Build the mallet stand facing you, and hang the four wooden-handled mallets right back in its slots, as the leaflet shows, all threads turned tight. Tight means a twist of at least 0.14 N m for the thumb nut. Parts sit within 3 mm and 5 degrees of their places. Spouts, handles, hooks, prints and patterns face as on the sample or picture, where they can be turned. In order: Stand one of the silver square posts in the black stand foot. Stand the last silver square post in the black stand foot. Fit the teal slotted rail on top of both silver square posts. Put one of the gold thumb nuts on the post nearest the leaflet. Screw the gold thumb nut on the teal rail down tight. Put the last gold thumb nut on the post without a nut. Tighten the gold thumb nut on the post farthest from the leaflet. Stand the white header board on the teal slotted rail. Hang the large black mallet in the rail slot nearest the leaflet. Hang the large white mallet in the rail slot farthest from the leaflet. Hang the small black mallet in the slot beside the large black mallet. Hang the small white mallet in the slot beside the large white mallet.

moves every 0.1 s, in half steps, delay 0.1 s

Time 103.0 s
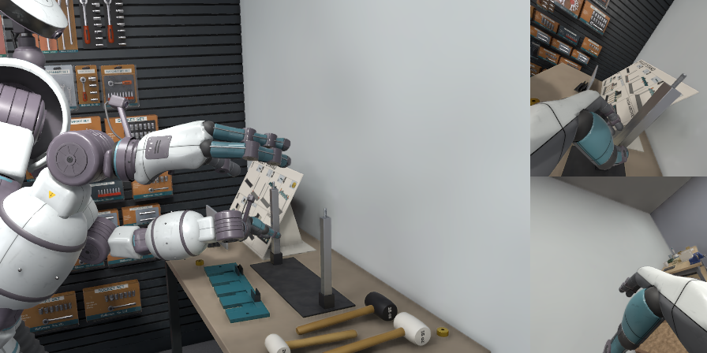C513 R494542458584533542552465422119t521486652i530630654m506630655e364626460 L501648686577547543551495414032t521469653i530416655m506416654e365641664

hold
hold
hold
L495498496
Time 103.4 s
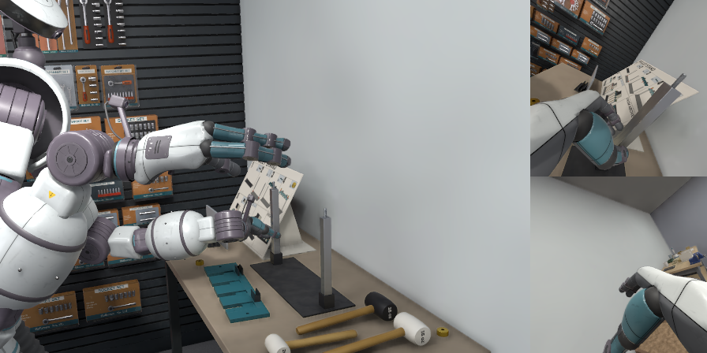C513 R494542458584533542552465422119t521486652i530630654m506630655e364626460 L501648686577547543551495414032t521469653i530416655m506416654e365641664

L488494494
L475486486500502500500e483502507
L466480481501502502500e476504511
L461480474502506506500e468504511
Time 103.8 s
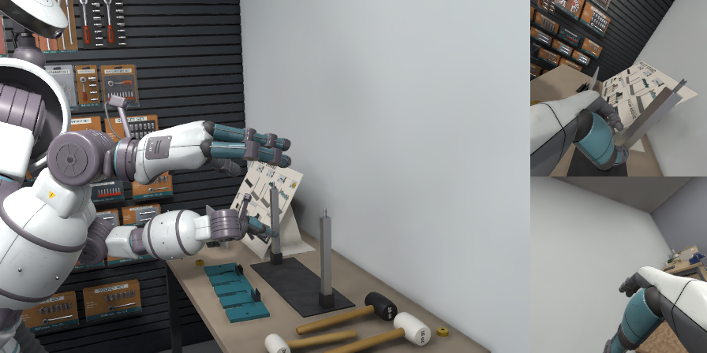C513 R494542458584533542552465422119t521486652i530630654m506630655e364626460 L497645684577547542550495414032t521469653i530416655m506416654e361642665

L463484470504512509500t500501500i500499500m500499500e465504513
L471488471507520512500t500504500i500496500m500495500e463498525
L477498472507526517500t500508500i500492500m500492500e465496533
L484502475510530520500t500510500i499490500m500490500e468492541
